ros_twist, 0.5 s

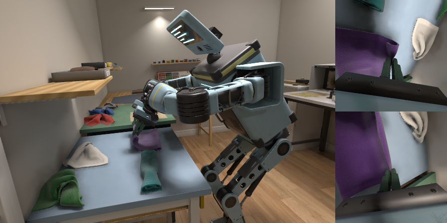R 563 -90 838, 54 22 -81, 83 0 55, 4. L 563 65 839, 54 -11 -83, 84 0 54, 6. Base. Camera 566 949 1162, -17 -95 -25, -98 19 -5

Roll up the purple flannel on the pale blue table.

right_twist: {linear: {x: -0.074, y: 0.001, z: 0.092}, angular: {x: -0.01, y: 0.35, z: 0.00}}
right_gripper: {position: 0.000}
left_twist: {linear: {x: -0.073, y: 0.000, z: 0.091}, angular: {x: -0.01, y: 0.34, z: -0.01}}
left_gripper: {position: 0.006}
cmd_vel: {linear: {x: 0.000, y: 0.000}, angular: {z: 0.000}}
